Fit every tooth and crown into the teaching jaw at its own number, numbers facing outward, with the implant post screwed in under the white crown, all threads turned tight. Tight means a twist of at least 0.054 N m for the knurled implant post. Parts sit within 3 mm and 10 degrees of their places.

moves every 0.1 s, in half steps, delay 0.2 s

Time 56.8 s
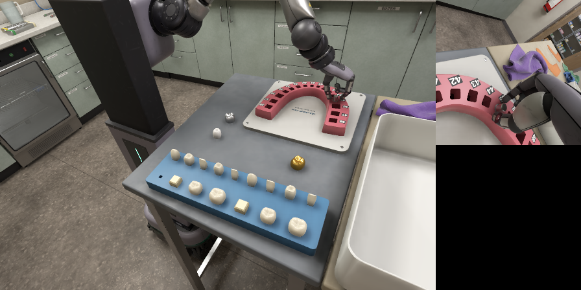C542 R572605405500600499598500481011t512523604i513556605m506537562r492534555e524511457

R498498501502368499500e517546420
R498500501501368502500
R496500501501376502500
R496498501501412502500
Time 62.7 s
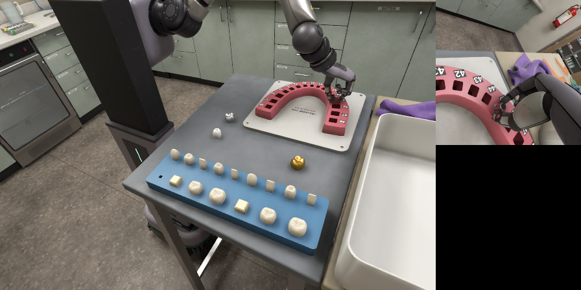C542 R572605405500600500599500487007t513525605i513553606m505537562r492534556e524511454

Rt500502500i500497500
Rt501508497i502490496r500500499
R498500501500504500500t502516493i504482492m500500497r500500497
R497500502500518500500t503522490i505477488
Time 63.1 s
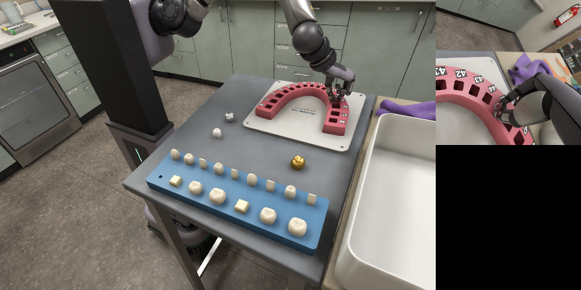C542 R572605405500600500599500487002t513528605i513550607m505537562r492534556e524511454

R495500503500532500500i502478489
R495498503500544500500m501500497r500500498
R494498502500550500500r500500498
R493498500500552500500t508521491i504480491m500500497r500500498
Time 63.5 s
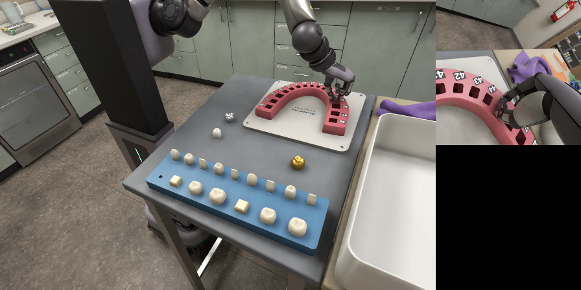C542 R572606405500600501598500479000t511530604i515547605m505537559r492534553e524511456

R490498500498554501500
R490498500498554501500t509521491m500500498r500500498
R489498495498554501500t505518492i504480490m500500498
R487498495498552501500t498511495i504480490m500500498r500501498
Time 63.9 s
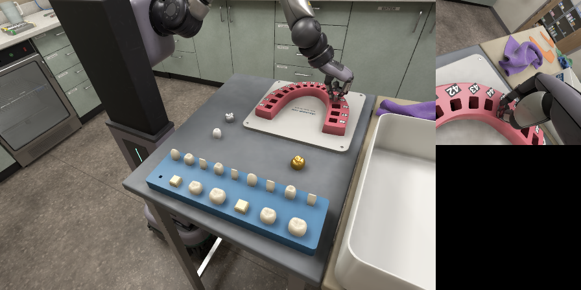C542 R572606406500600501588500453000t512533603i514547605m505537556r492534551e523510460

R484498494498552501500m500501498
R484498494498554501500r500501499
R484498494498554501500r500501499
R482498495500554500500
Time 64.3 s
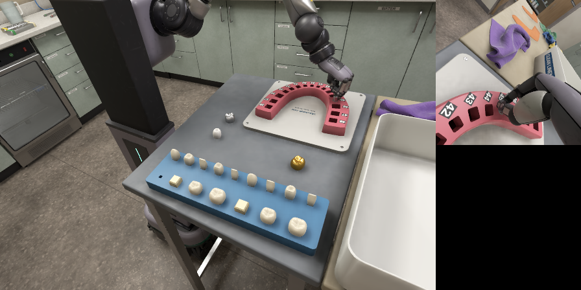C542 R573606406500600500570500429000t517540601i514546605m505537554r492534548e521507460

R482498495501552502500r500501499
R479498495500538503500
R479498495
hold
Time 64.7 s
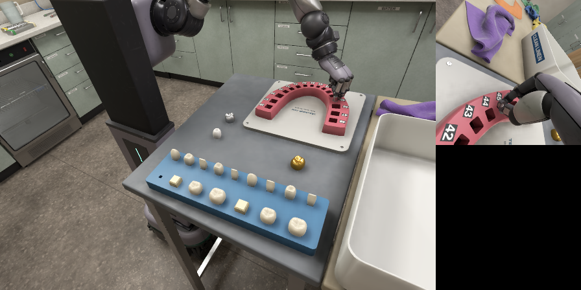C542 R573606406501600501546500411000t516540601i515546605m505538553r492536547e519505456

Rt499511495i503479490
hold
hold
R484490491t498508496i502482491
R488482489498502501500t497495501i500496497m500499504r500499503
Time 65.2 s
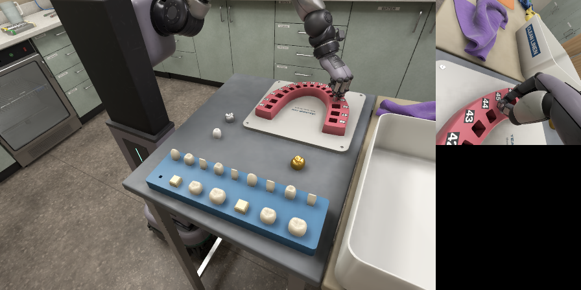C542 R573605406500600500539500408000t517540601i515546605m505538553r492536547e519505455

R489476488t496480503i498512500m500498507r500500506
R489474491t496476503i498518500m500500505r500498507
R491480494t496479502i497518500m500500505r500499506
R500490500t498489500i498509500m500500504r500499503
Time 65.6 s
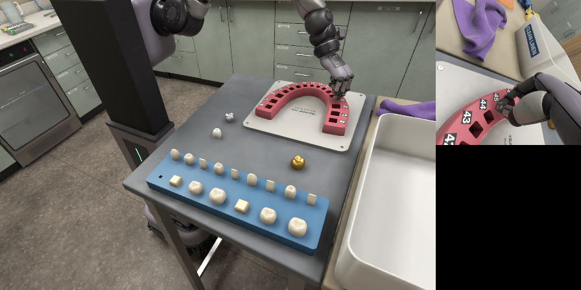C542 R573604406500600500539500408000t516533603i515549605m505536557r492535550e518504454

R503488500t499497500i499502500
R500480500
R492462496t500501500
R481452491
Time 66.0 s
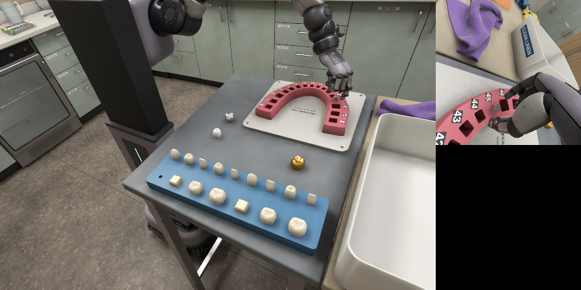C542 R572602405500600500538500408024t512514604i512565605m505536562r492534555e517503453

R459456473500496500500
R433468454500492500500
R409480437500486500500
R393488428500480500500
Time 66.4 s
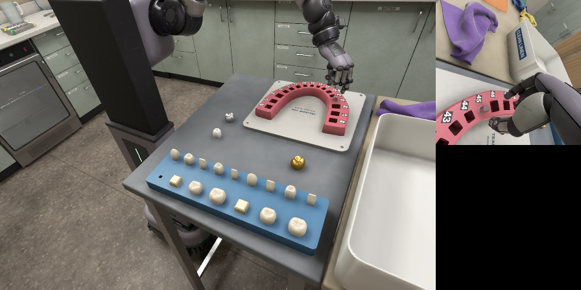C542 R569595403500600500539500408023t512515604i512564605m505536562r492534555e512499451

R382494429500474500500
R375498434500468500500e499498508
R369500445500462500500e527516525
R364500459500458500500e552536525
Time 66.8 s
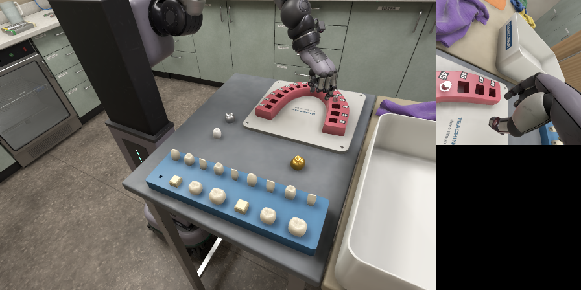C542 R553593391500600500548500412023t512515604i512564605m505536563r492534555e506494449

R361498475500454500500e564550511
R357496488500452500500e563558485
R357496502500450500500e557560460
R358498514500450500500e557572435
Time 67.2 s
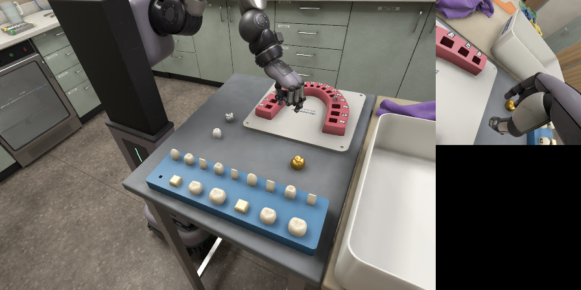C542 R531593383500600500567500426023t512515604i512564605m505536563r492534555e512499453

R360504527500452500500e557590414
R366514535500456500500e555614393
R382528537502460499500e542632383
R399542534502466499500e525642382
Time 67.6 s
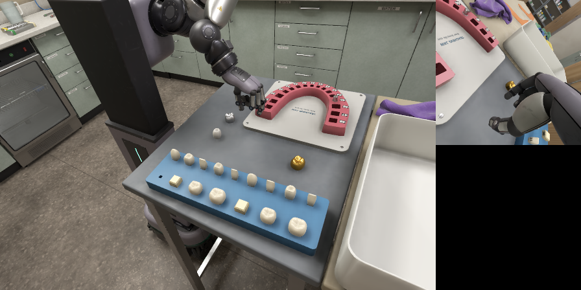C542 R507593384500600500585500448023t512515604i512564605m505536563r492534555e522510444

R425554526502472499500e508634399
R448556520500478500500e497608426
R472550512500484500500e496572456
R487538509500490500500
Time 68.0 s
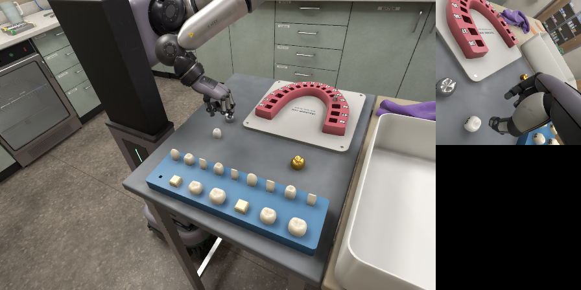C542 R489599389500600500594500467023t512515604i512564605m505536563r492534555e528532425

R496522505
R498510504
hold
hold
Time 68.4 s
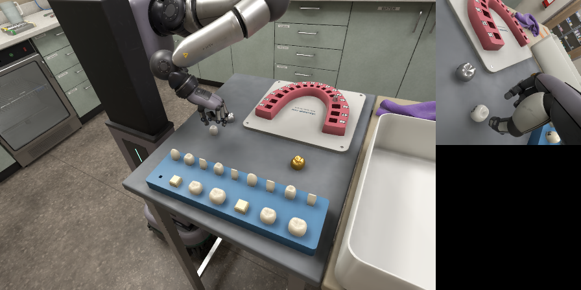C542 R486606391500600500597500474023t512515604i512564605m505536563r492534555e527542419

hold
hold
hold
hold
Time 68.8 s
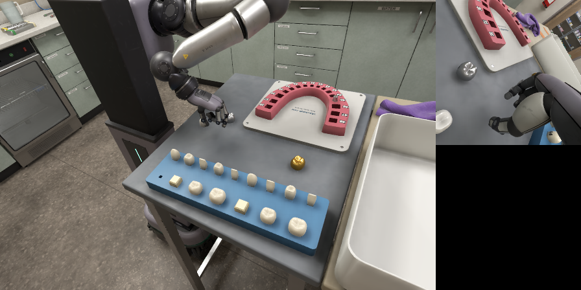C542 R485607391500600500597500474023t512515604i512564605m505536563r492534555e527542419

R500492503
R500482503
R498466501
R498452501
R500434497500504500500
